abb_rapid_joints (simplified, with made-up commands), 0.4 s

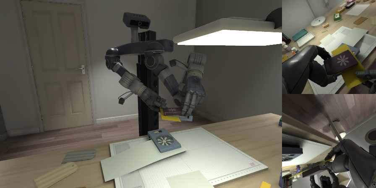R joints -75 66 53 44 5 -74 160, 336 442 826, 17 97 -15, -67 1 -74, 0, tips 11 41 124, 19 52 125, 6 44 67, -10 42 58, -22 42 52. L joints 96 42 -36 105 52 -98 7, 342 530 843, 18 -23 -96, -82 -57 -1, 49, tips 16 -16 124, 23 -80 125, 6 -79 126, -10 -43 56, -22 -42 51. Torso joints 425. Camera 861 749 1024, -75 -63 -20, -64 77 -3
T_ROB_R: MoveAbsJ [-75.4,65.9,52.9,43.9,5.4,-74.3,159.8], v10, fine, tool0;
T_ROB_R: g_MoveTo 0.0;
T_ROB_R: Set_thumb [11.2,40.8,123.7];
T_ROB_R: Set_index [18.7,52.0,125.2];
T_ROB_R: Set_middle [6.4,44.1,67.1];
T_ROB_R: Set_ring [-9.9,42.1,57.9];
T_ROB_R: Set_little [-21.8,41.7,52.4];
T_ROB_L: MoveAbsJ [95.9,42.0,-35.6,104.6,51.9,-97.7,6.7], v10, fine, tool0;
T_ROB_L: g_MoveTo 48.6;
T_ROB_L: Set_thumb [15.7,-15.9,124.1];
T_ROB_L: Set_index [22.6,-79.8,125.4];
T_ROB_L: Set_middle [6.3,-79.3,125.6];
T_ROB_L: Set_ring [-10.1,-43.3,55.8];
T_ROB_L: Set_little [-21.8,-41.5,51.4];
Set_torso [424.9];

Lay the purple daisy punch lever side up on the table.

T_ROB_R: g_MoveTo 15.9;
T_ROB_R: Set_thumb [15.4,24.0,124.1];
T_ROB_R: Set_index [15.3,68.3,125.8];
T_ROB_R: Set_middle [6.4,43.4,73.3];
T_ROB_R: Set_ring [-9.9,40.0,66.4];
T_ROB_R: Set_little [-21.3,40.1,58.4];
T_ROB_L: MoveAbsJ [95.9,42.1,-35.6,104.6,52.0,-97.7,6.8], v10, fine, tool0;
T_ROB_L: g_MoveTo 33.9;
T_ROB_L: Set_thumb [19.0,-59.8,108.2];
T_ROB_L: Set_index [20.9,-55.8,120.5];
T_ROB_L: Set_middle [5.9,-57.8,119.4];
T_ROB_L: Set_ring [-10.2,-43.6,55.6];
T_ROB_L: Set_little [-21.1,-40.7,52.1];
